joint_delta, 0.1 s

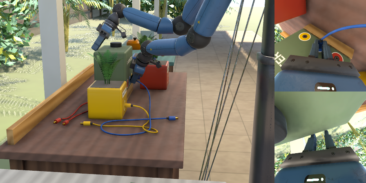R joints 8 26 82 23 -79 -11, 696 -220 1071, 53 30 -79, -15 95 26, 30. L joints -45 23 59 6 -44 47, 506 -230 911, 38 -48 -79, 3 86 -51, 16. Torso joints 825. Base. Camera 283 1666 1361, 10 -96 -26, -99 -11 -1

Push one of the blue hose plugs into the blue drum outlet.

R500496485493482499499 L494531464424508546484 T499 B500500500
